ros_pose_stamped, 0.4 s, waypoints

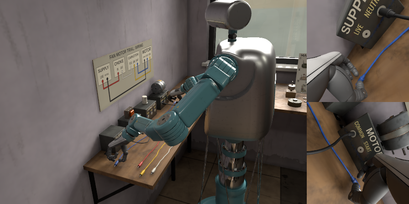R 464 -346 7, 17 -33 -93, 98 11 15, 7, tips 18 31 107, 18 63 108, 7 43 74. L 466 410 8, -6 33 -94, -98 -18 0, 7, tips 18 -31 106, 18 -63 108, 6 -44 74. Base. Camera -126 1177 699, 41 -83 -38, -90 -43 -5
right_pose: {position: {x: 0.4643, y: -0.3455, z: 0.0073}, orientation: {x: 0.663, y: 0.724, z: -0.062, w: 0.178}}
right_gripper: {position: 0.0066}
right_thumb: {thumb_x: 0.0177, thumb_y: 0.0312, thumb_z: 0.1065}
right_index: {index_x: 0.0177, index_y: 0.0627, index_z: 0.1079}
right_middle: {middle_x: 0.0066, middle_y: 0.0430, middle_z: 0.0745}
left_pose: {position: {x: 0.4656, y: 0.4095, z: 0.0082}, orientation: {x: -0.756, y: 0.631, z: 0.134, w: 0.110}}
left_gripper: {position: 0.0069}
left_thumb: {thumb_x: 0.0176, thumb_y: -0.0315, thumb_z: 0.1061}
left_index: {index_x: 0.0177, index_y: -0.0629, index_z: 0.1083}
left_middle: {middle_x: 0.0065, middle_y: -0.0437, middle_z: 0.0742}
base: {forward: 0.0000, left: 0.0000, turn_left: 0.000}

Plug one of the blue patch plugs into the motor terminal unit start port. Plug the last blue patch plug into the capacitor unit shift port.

right_pose: {position: {x: 0.4642, y: -0.3451, z: -0.0024}, orientation: {x: 0.663, y: 0.724, z: -0.062, w: 0.178}}
right_gripper: {position: 0.0069}
right_thumb: {thumb_x: 0.0174, thumb_y: 0.0310, thumb_z: 0.1062}
right_index: {index_x: 0.0177, index_y: 0.0624, index_z: 0.1078}
right_middle: {middle_x: 0.0066, middle_y: 0.0431, middle_z: 0.0747}
left_pose: {position: {x: 0.4663, y: 0.4101, z: -0.0021}, orientation: {x: -0.758, y: 0.628, z: 0.133, w: 0.113}}
left_gripper: {position: 0.0070}
left_thumb: {thumb_x: 0.0183, thumb_y: -0.0318, thumb_z: 0.1062}
left_index: {index_x: 0.0177, index_y: -0.0628, index_z: 0.1082}
left_middle: {middle_x: 0.0064, middle_y: -0.0430, middle_z: 0.0739}
